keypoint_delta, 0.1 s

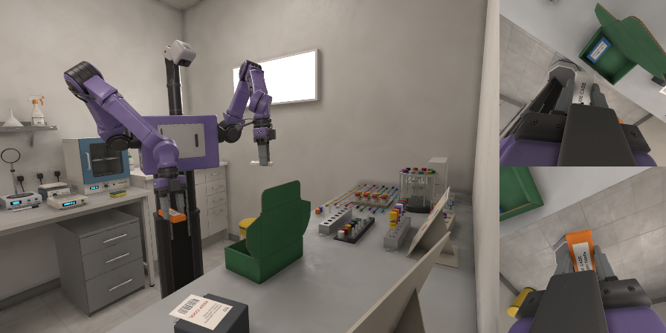R -262 273 866, 8 99 -9, -76 0 -64, 41. L 50 126 994, 4 100 0, -26 1 -97, 33. Base. Camera 1262, -1 14 99, 100 4 0

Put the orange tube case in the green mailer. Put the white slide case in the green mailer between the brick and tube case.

R499500501496500496505500503 L499499500502500506499500495 B509500548
